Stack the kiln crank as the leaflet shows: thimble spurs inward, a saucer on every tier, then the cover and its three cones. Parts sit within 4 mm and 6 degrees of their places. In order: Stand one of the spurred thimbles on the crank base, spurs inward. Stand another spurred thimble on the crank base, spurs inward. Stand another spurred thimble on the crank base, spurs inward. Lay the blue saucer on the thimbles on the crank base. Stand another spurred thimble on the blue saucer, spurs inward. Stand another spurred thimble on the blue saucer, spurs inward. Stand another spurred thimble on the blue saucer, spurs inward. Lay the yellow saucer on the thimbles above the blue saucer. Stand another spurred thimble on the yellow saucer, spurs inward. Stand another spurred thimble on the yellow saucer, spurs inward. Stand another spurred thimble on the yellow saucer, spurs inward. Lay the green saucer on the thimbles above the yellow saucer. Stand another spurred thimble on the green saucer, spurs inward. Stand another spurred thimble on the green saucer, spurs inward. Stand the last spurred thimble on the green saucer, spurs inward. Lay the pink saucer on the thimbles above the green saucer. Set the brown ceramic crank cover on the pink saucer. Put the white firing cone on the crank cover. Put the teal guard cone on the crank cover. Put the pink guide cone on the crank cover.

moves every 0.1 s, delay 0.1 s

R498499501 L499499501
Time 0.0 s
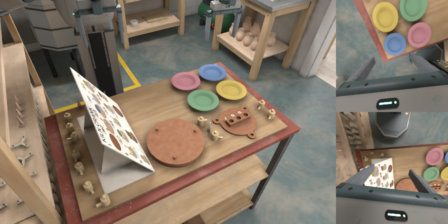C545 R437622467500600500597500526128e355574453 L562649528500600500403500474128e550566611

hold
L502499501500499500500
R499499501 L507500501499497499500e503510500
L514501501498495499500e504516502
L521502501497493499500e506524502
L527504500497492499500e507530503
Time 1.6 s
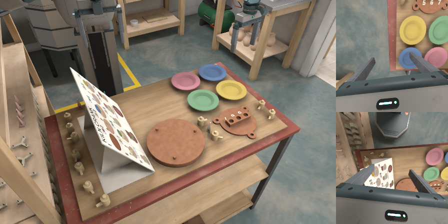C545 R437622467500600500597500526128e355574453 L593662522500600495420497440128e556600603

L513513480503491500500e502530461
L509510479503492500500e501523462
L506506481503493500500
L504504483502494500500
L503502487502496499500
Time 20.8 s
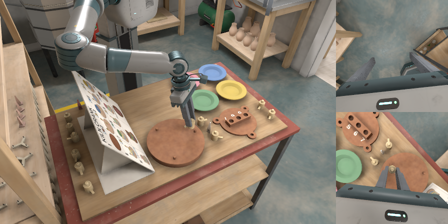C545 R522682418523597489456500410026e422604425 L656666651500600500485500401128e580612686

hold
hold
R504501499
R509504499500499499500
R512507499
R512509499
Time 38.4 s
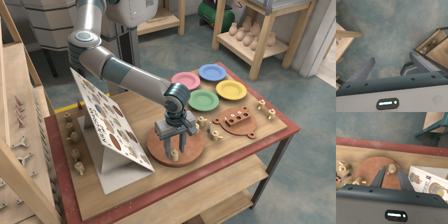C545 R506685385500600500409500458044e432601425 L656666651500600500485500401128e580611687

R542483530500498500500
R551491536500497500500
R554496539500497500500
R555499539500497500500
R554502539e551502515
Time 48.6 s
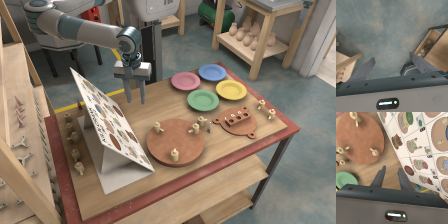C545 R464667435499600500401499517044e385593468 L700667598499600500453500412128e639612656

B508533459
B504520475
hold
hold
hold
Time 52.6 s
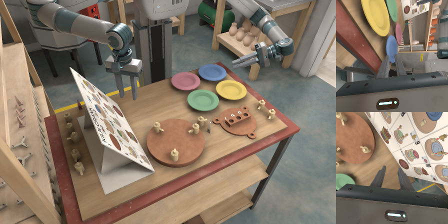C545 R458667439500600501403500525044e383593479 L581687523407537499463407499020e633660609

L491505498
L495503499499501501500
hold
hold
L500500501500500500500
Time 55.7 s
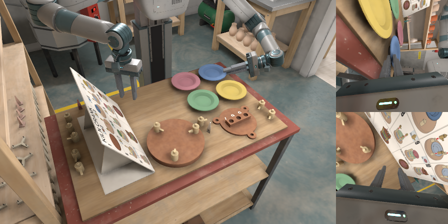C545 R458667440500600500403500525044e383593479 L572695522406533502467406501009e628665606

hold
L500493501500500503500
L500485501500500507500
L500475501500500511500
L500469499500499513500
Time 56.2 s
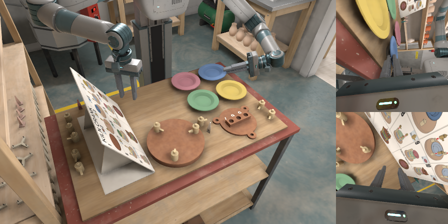C545 R458667440500600501403500525044e383593479 L572692522403526502474403501006e627666605

L494467488500496512500
L487467475500493509500
L477468459500489505500
L470470449500487502500
L466472442500485500500e489503476
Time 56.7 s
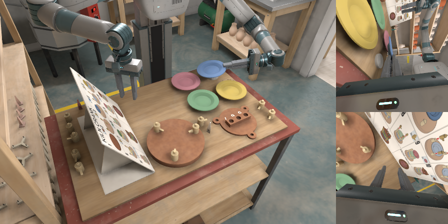C545 R458667440500600501403500525044e383593479 L566680511402516492484401498005e625668602

L465475439500484500500e488503473
L465481437499483500500e485504471
L464487436499483500500
L464493435500483500500
L464495435500483500500
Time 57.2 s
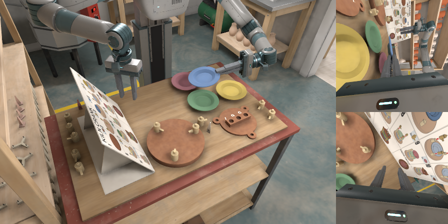C545 R458667440500600500403500525044e383593479 L552673486406517471484401495005e619669591

L464497434500483500500
L463498435500483500500
L464498435500483499500
L464498435500483499500e471499460
L465498435500483499500e470496459
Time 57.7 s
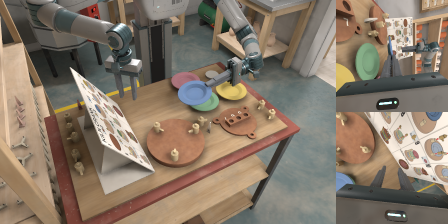C545 R458667439500600501403500525044e383593479 L538673459415519450484402490005e608671576

L464497435500484499500e468494458
L465498435500484499500e465492457
L465498435500483500500e462491457
L465499436500483500500
L467498440500484499500
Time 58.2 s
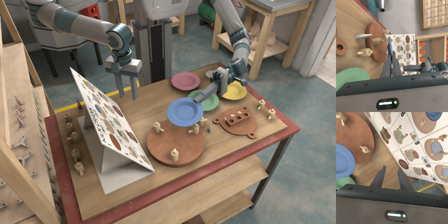C545 R458667439500600501403500525044e383592479 L524673432429520433486402486005e595668560

L474498454500488499500
L483497470500492499500
L491499484500495500500
L496498491
L498499496499498500500
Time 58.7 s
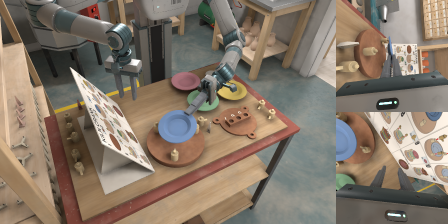C545 R458667440500600501403500525044e383592479 L517673419437522425487402483005e586665551

L498498498
hold
hold
L500498502499500501500
hold
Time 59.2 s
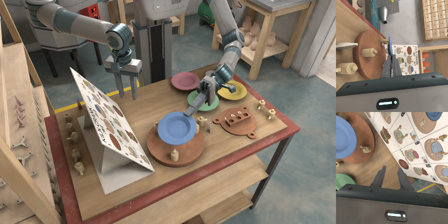C545 R458667439500600501403500525044e383592479 L516673418438521425486402484005e585664550

hold
L500497502
L499498503
L497500504
L497505504499499501500
L497510503
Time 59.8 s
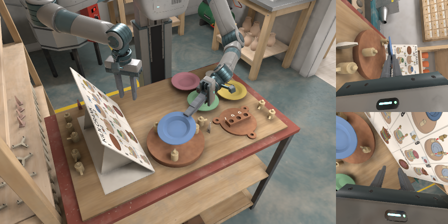C545 R458667439500600501403500525044e383592479 L515674418438521424487402484005e584665551

L499514503
L500516502
L501516502500500500500
L500514502
L500511502
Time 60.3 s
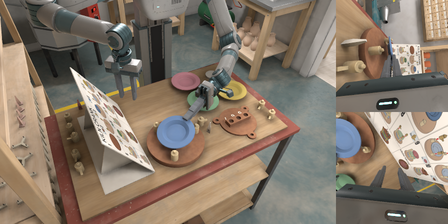C545 R458667439500600501403500525044e383592479 L515681419438521424487402484005e582668552

L500507502
L500504502500500500513
hold
hold
hold
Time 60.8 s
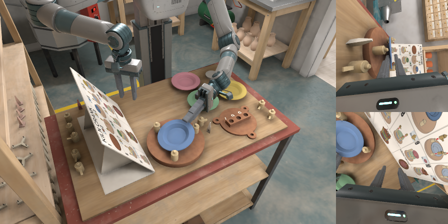C545 R458667440500600501403500525044e383592479 L515683419438521424487402484018e581669552

L499501502501500499500
L499504502504500497500
L500507502507500494500e508485490
L500509501508500493500e509482488
L501510501508500493500
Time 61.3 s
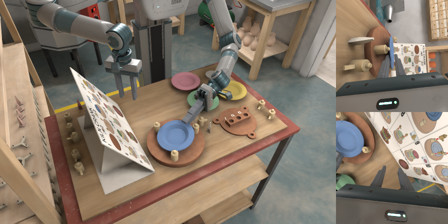C545 R458667440500600501403500525044e383592479 L515686419439528426482404478018e583666550

L501511501508500494500
L501509501507500495500
L501507502506500495500
L501505502504500496500
hold
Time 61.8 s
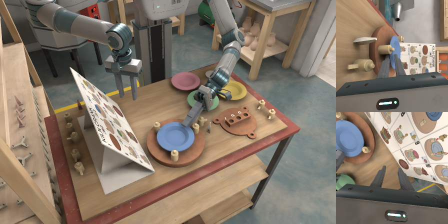C545 R458667440500600501403500525044e383592479 L515690418442539429475408469018e584662547

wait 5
L499498502
hold
hold
L500498502
hold
hold
R492492510502505499500 L504498506
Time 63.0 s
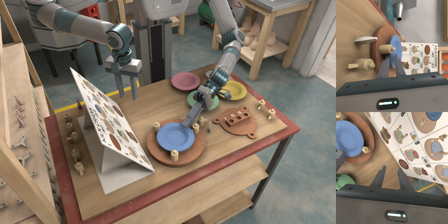C545 R458667440500600501403500525044e383592479 L515690419442541429474409468018e584661547

R482485519504510499500 L508498510
R470475531507516497500 L513495516
R461471540509521496500 L518490522
R455474546511524495500 L526483530500502500500
R451482549511526494500 L535478537500504500500e544496525
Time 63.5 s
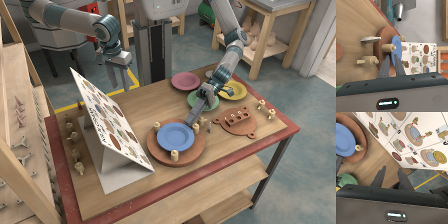C545 R447659451505599509411501545044e370592489 L520688425442541429474409469018e591663552

R449490551512526493500 L542473543500505500500
R449495552511526492500 L546472547500507500500
R449499551511526492500 L548475549500508500500
R451504550510526491500 L550479551500508500500
R457518544509526490500 L551486552500508500500
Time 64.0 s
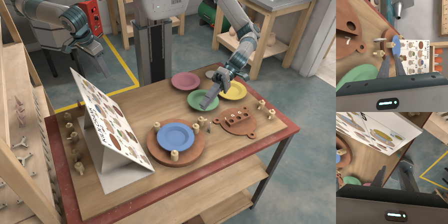C545 R426657470521596518433501574044e348597515 L538679442437541434471409470018e611660566

R464533537508526490500e468515569 L553492552500508501500
R469547532507526490500e474514564 L553496553500509501500
R473554527506526489500e480514559 L554498553500509501503
R477553520505524490500 L554499553500509501500
R482547510503521491500 L554498553500508500500
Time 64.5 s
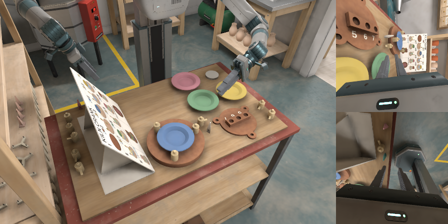C545 R413675482541590516463500593044e337602541 L559677463430541441469409473021e626659585

R491533491502515494500 L554500553500508500500
R500518472 L553503552500508500500e521492542
R508507457 L552512551500509501500e517494540
R512502452 L551520549500509501500
R510500461 L550525548500508501500
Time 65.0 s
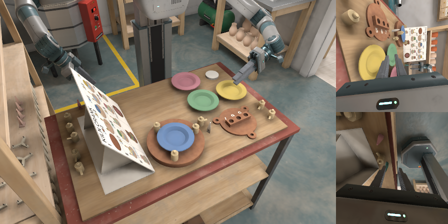C545 R413683472548587513475500597044e339602535 L580680483424541449466409477021e634656603

R507499475499500500500 L547526546500508501500
R504498487 L538521539499506500500
R502498493 L527516529499505500500
L515509517
R501499497
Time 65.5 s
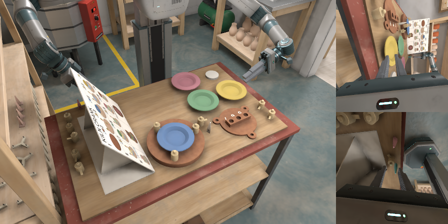C545 R415683465548587512475500597044e342601528 L594689497420540455465408480021e636657612

hold
R500499500
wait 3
L500500501
R502499502 L501500500
hold
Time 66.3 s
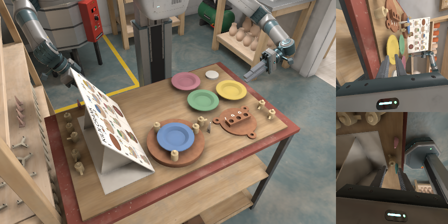C545 R415683464548587512475500597044e342601528 L595689498420541455464409480021e636657612

hold
L500500501
hold
hold
R503508501
R505518500
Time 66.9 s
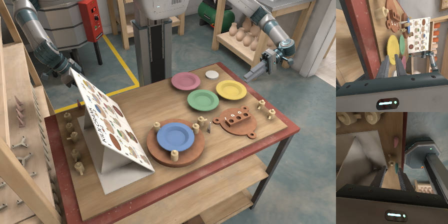C545 R415684464548587512475500597044e342601527 L595689497420541455464409480021e635657612

R505526500 L500499501
R503528500500501500500
R501523501
R500517502
R500510501500500500500
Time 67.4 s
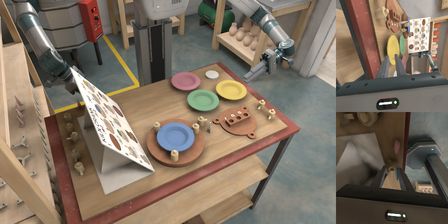C545 R417694464549587512476500597044e344601523 L595689497420541455464409480021e635657612

R500505501500500500460
R500502501500500500460
R500501501500500500473
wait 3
R500492502
R498483503
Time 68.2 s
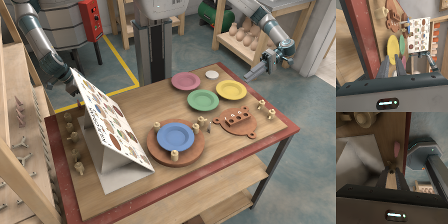C545 R417695464549586512476500597026e344601523 L595689497420541455465409480021e635657612

R491477507
R481477513e490504525
R472483521500499500500
R469487528500496500500
R481481536500487500500
